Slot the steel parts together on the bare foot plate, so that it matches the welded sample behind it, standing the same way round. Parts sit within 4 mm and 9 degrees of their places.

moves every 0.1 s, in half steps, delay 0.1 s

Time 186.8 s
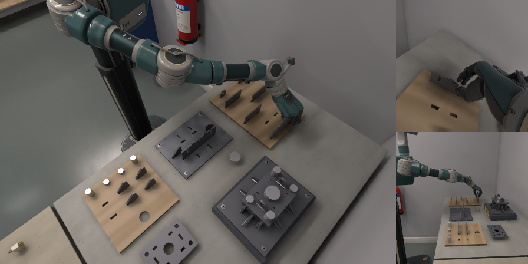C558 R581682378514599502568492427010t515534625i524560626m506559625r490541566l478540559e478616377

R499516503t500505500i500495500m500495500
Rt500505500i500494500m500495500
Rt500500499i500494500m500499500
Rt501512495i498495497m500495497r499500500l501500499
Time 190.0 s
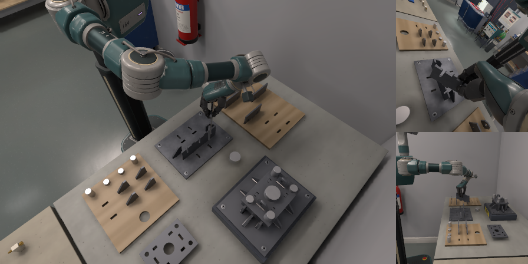C558 R502662369490599489403493523000t516540624i525554625m504554625r490543555l478542551e457597346

R427536493503572501500
R433548493500566500500e436466456
R447562496500550500500e455472472
R466564496500536500500e470502483
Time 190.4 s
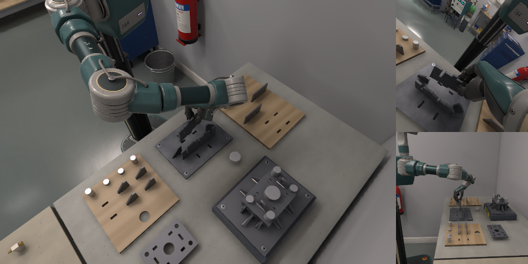C558 R488671367486599495424493564000t516540624i525554625m504554625r490543555l478542551e444595337

R481556501503520501500t501528487m501488493e482534492
R492536501e497524499
R499512503e503510501
Re505502502
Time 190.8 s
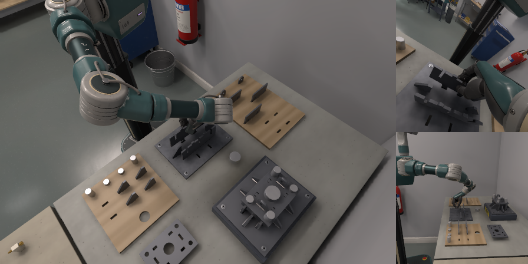C558 R484682367485599497432492573000t516540624i525554625m507554625r490543555l478542551e442600336

hold
hold
hold
R499498503
